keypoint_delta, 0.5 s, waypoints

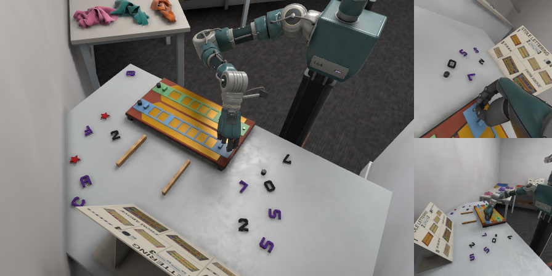R 137 836 614, -1 100 0, -3 0 -100, 8, tips 15 35 124, 24 55 125, 6 60 125, -11 43 56, -22 42 51. Base. Camera 886, 5 79 61, 100 -6 0

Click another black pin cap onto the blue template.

R500512502499501492499501507t502515495i498492497m500491496r500499500l501499500 B500500500
